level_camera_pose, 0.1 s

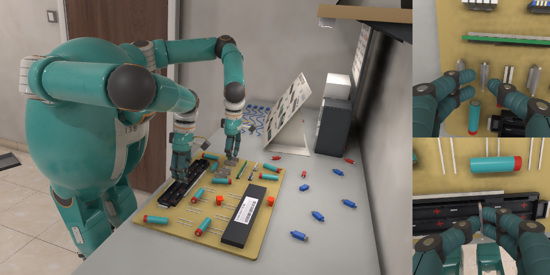R -46 493 866, -2 100 -7, -35 -7 -93, 0, tips 0 -8 145, 12 7 146, -12 7 146. L 120 497 1051, 5 100 7, -35 8 -93, 14, tips 0 16 145, 12 -15 146, -12 -15 146. Base. Camera 550, 2 38 92, 100 -6 0
R488623466498600493465493407000t500500500i500500500m500500500 L530624513505600507465508407014t500500500i500500500m500500500 B500500500

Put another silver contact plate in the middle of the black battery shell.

R485625463497600493465492407000t500513493i500489495m500489495 L530624513504600507465508407013t500501500
